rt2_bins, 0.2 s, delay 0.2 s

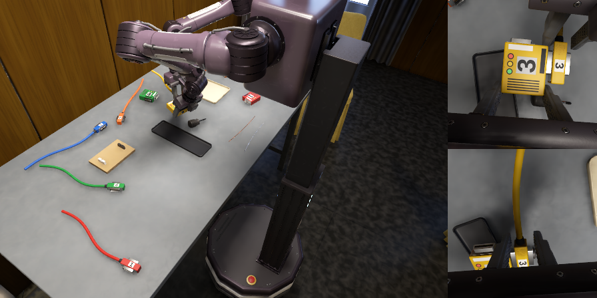R 507 -58 107, -4 2 -100, -27 -96 0, 33. L 442 13 98, 44 -11 -89, -26 -97 0, 59. Base. Camera -207 816 930, 33 -61 -71, -85 -53 6

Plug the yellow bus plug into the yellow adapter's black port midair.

0 128 129 133 130 127 126 178 128 127 128 128 127 128 140 128 128 128
